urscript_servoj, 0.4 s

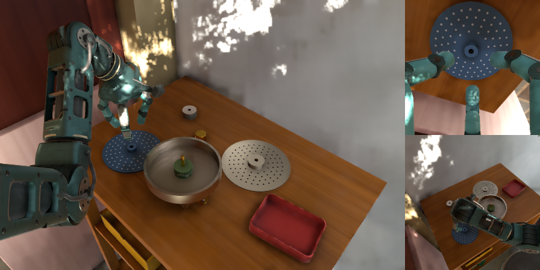R joints -42 30 96 -31 -97 -140, 474 278 93, 0 0 -100, -98 17 0, 48, tips 0 -33 152, 28 16 152, -28 16 153. Torso joints 662. Camera 152 -213 583, 57 46 -68, 64 -77 0
servoj([-0.7296, 0.5248, 1.6731, -0.5343, -1.6933, -2.4423])
rq_move(172)
set_thumb([0.000, -0.033, 0.152])
set_index([0.028, 0.016, 0.152])
set_middle([-0.028, 0.016, 0.153])
set_torso([0.662])

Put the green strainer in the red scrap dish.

servoj([-0.5932, 0.4937, 1.9272, -0.4668, -1.8375, -2.6599])
rq_move(166)
set_thumb([0.000, -0.034, 0.153])
set_index([0.030, 0.017, 0.152])
set_middle([-0.029, 0.017, 0.153])
